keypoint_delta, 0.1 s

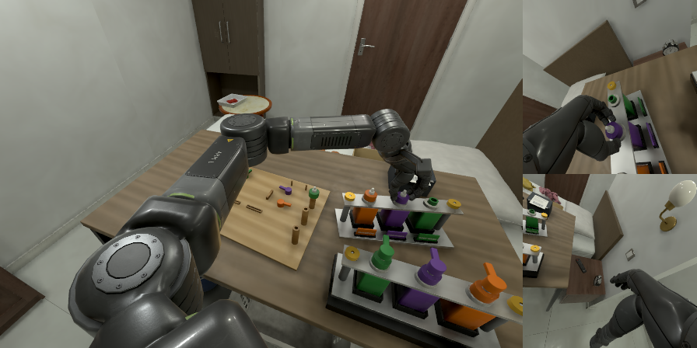R 483 208 -149, 0 100 0, 81 0 59, 96, tips 15 -12 123, 21 106 124, 4 106 125, -13 107 122, -28 104 102. L 365 419 422, 0 100 0, -99 0 -16, 30, tips 15 -24 124, 24 -69 125, 6 -70 125, -10 -41 66, -22 -39 60. Base. Head 54 37. Camera 1399, -2 62 78, 100 3 0

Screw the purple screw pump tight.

R500500500500500500500500500t500500500 L500500500517500502483500497t500497500i500502500m500506500r500500500l500500500 B500500500
